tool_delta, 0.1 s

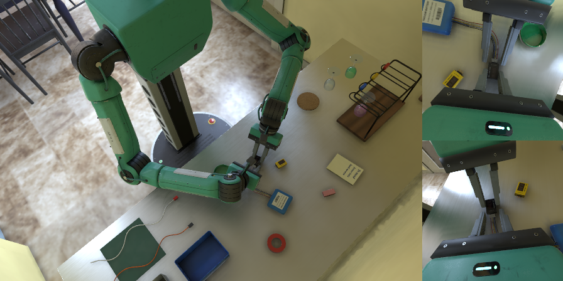R 36 1089 474, 40 66 64, 85 1 -53, 31. L 56 1089 511, -28 86 -43, -85 -1 53, 24. Camera 1107, -10 87 48, 99 11 0

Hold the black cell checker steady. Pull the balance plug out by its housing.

R500500500 L500500501500500500476
